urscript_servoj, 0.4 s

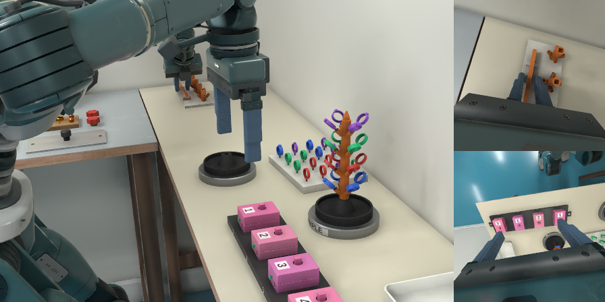R joints 1 102 15 126 -71 95 -142, 315 -362 227, 0 0 -100, 0 100 0, 110. L joints 93 65 -123 68 -116 65 102, 476 647 29, 5 57 -82, 100 -8 1, 22. Torso joints 376. Base. Camera 73 -1092 515, 27 89 -37, 95 -31 -5
servoj([0.0137, 1.7818, 0.2549, 2.1934, -1.2419, 1.6594, -2.4795]) # right
rq_move(0) # right
servoj([1.6300, 1.1416, -2.1394, 1.1842, -2.0159, 1.1314, 1.7746]) # left
rq_move(204) # left
set_torso([0.376])
set_base([0.000, 0.000, 0.0000])

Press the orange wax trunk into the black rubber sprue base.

servoj([1.6261, 1.1396, -2.1388, 1.1789, -2.0145, 1.1273, 1.7732]) # left
rq_move(255) # left
set_base([0.000, 0.000, -0.0001])
